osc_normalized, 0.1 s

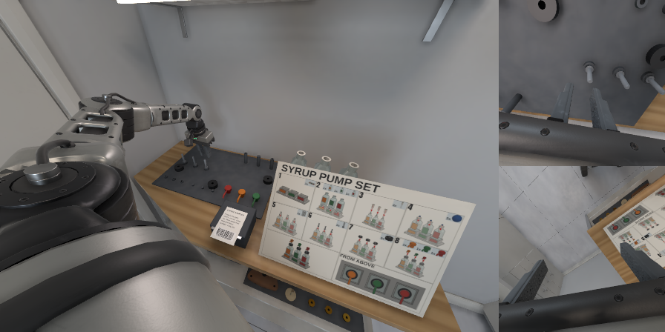R 371 -283 432, 0 0 -100, 0 100 0, 110. L 408 643 104, 14 5 -99, -35 94 0, 26. Base. Head 44 40. Camera 101 60 547, 55 54 -64, 70 -71 0

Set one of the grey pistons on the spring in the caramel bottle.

[0.000, 0.000, 0.000, 0.000, 0.000, 0.000, -1.00, -0.011, 0.020, -0.006, -0.006, -0.002, 0.010, 0.52, 0.000, 0.000, 0.000, 0.000, 0.000]
